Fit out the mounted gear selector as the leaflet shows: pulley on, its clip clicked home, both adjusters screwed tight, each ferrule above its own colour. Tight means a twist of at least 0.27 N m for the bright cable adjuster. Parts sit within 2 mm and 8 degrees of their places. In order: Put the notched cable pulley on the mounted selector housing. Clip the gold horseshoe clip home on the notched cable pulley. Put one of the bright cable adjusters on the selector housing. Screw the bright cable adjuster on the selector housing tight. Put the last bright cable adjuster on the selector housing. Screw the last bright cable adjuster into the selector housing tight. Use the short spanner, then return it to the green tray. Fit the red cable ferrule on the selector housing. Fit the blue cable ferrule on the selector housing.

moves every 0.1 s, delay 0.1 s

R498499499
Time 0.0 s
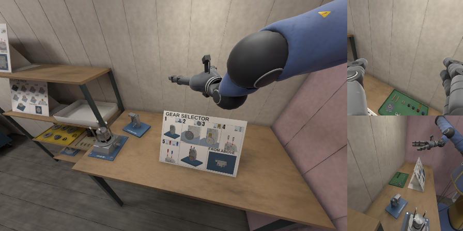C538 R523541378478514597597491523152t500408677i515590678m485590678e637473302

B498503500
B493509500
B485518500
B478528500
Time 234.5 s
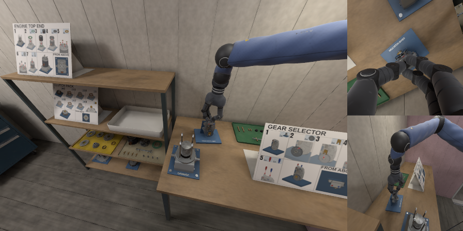C538 R559610386500600500433500575000t500491675i515510678m485504676e638495317

R500500499500503500500
hold
hold
Rt500503499i500496499m500499500
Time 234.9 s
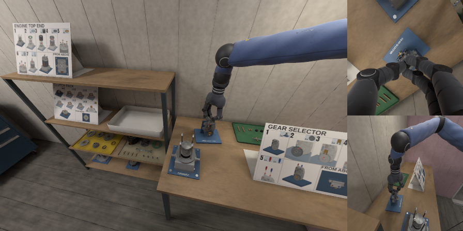C538 R559610386500600500443500582000t500491675i515509678m485504676e638495317

Rt500501500i500499500m500499500
Rt500499500i500501500m500501500
Rt500497500i500502500m500503500
Rt500496500i500503500m500504500
Rt500492500i500506499m500510500
Rt500491500i500507499m500510501
Rt500494500i500506499m500509501
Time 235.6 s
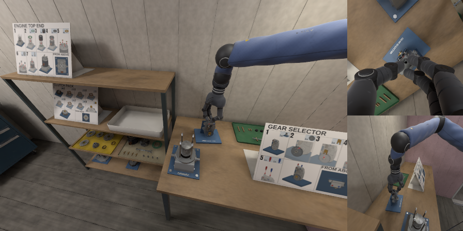C538 R559611386500600500443500582002t500486676i515514678m485508676e638495317

Rt500498501i500503500
Rt500500501i500500501m500503501
R498496499e498497500
R498491499e496489497
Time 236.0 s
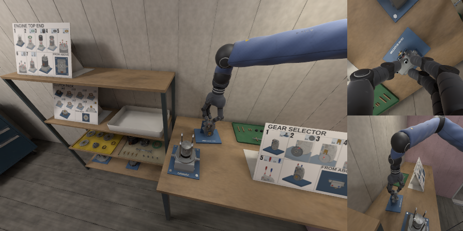C538 R559610386500600500443500582015t500481676i515519678m485517677e638495317

R498486499i500499500e495484494
R499484499e494483494
R499487500e495487495
R499493500
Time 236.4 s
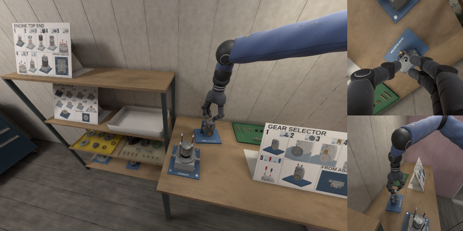C538 R559606386500600500443500582015t500481677i515518678m485518678e636488315

R499498499
hold
hold
hold
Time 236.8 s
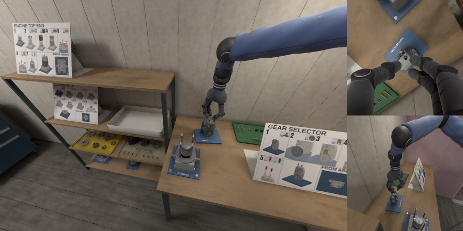C538 R559604386500600500443500582015t500481677i515518678m485518678e635486314

hold
R498498500
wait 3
Rt500497501i500503500m500503501
Rt500481506i500518505m500519506
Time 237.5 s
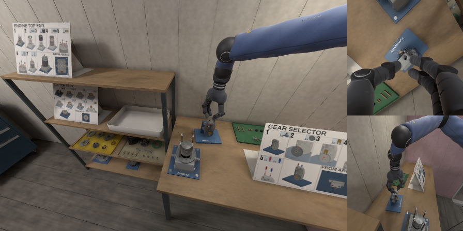C538 R559604386500600500443500582015t500481677i515518678m485518678e635486314

R498499499t500460507i500538505m500541506
Rt500441502i500559502m500562501
Rt500444495i500555496m500549497
Rt500465493i500538494m500535494
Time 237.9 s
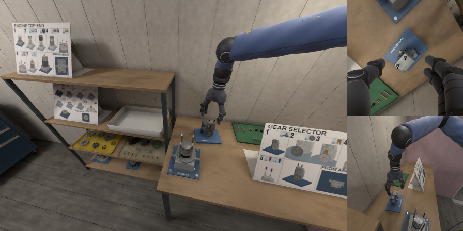C538 R559604386500600500443500582108t500434684i515563684m485565684e635486314

Rt500483495i500518495m500517495
Rt500494497
hold
R501495500501501500500t500507499i500493499m500494499
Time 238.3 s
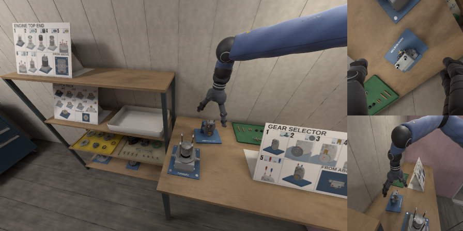C538 R559604386500600500443500582152t500408677i515590679m485590679e635486314

R507487502504502499500t500512500i500489500m500489500
R518482505510504498500t500512500i500489500m500489500
R532483510518508496500t500510500i500490500m500489500
R545486514525511496500t500507500i500490500m500489500e536498464
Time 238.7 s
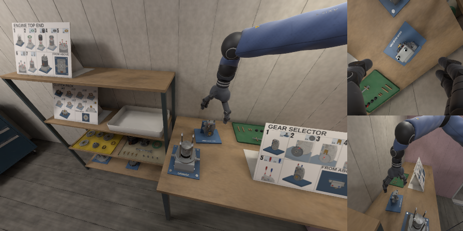C538 R565600388502599510446493584136t500420677i515579679m485579679e638484310

R552487517529512496500t500506500i500490500m500490500e541502460
R554489517529513497500t500506499i500490499m500490499e544511460
R555493515527513499500t500506500i500490500m500489500e544520462
R557501511523513501500t500507500i500489500m500489500e545528462
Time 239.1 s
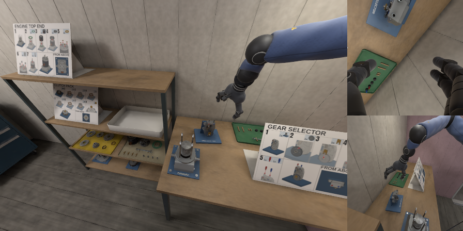C538 R587595397511588546461462583115t500428677i515566678m485566678e654485295

R557509505516512504500t500508500i500488500m500488500e544533463
R555518499508511506500t500508500i500489500m500488500e540535465
R552525494501510507500t500508500i500489500m500488499e533533469
R548531490495510508500t500508500i500488494m500488493e526530475
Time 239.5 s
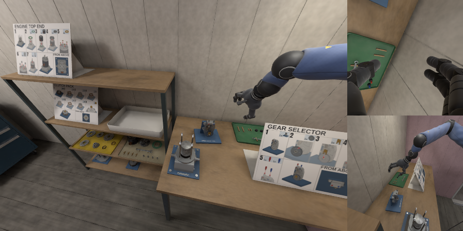C538 R611600399514580559478445580093t500437677i515553678m485552678e671497280

R544535486489510509500t500509500i500488490m500488488e520525482
R541537483485509509500t500509500i500488485m500487484e513520490
R538540482482509509500t500510499i500489487m500489488
R537540482480509509500t500511491i500489491m500490493
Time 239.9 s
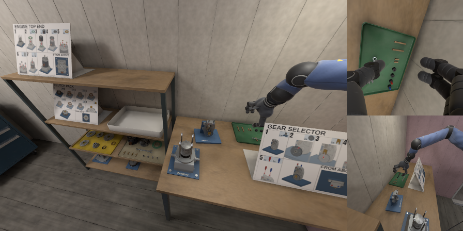C537 R629616393510590542496458591066t500447677i515537666m485535664e679506272

R537540481480509508500t500512487i500490496m500491498e500517512
R536540481480509507500t500512484i500490499m500487500e497515517
R534539482480509506500t500511489i500489500m500493500e494516523
R527535485484508504500t500509494i500495500m500494500e493516524
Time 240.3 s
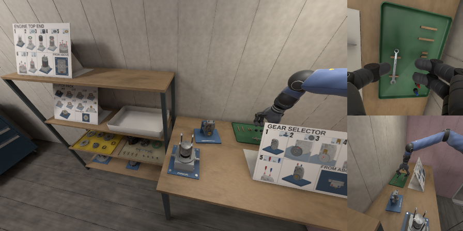C538 R645634384503599514512486598039t500463662i515525660m485523661e680513276

R516529490490505502500t500507498i500495499m500497499
R508519494495502501500t500506500i500497500
R502508497t500505500
Rt500507500i500499500m500499500
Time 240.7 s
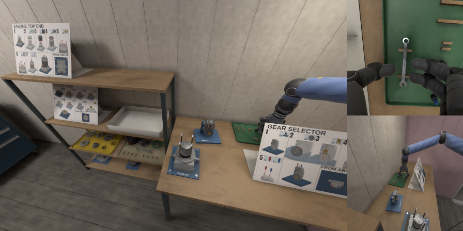C538 R652646380499600500519500598025t500472659i515519660m485519660e678519282

R498498500500500499500
Rt500505500
Rt500501500i500499500m500499500
Rt500502500i500500501m500499500
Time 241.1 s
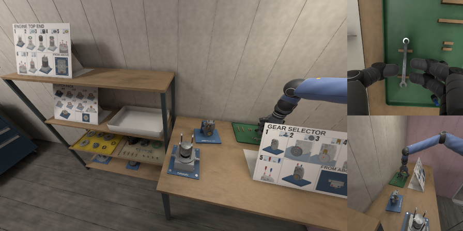C538 R652646380500600500519500598018t500478659i515519660m485519660e678519283

Rt500501499i500499499
Rt500502500i500501500m500501500
R499501499t500501500m500501500
R499506499i500501500
R499510498e504515500
R499509498e505519500
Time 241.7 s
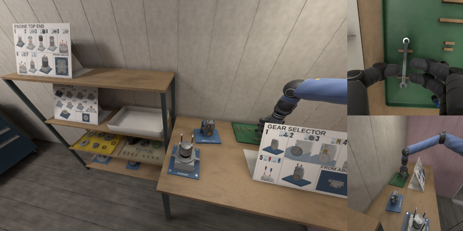C538 R652647380500600500519500598016t500480658i515519660m485519660e678520283

R499507498e504516500
R499504500
R498503500
hold
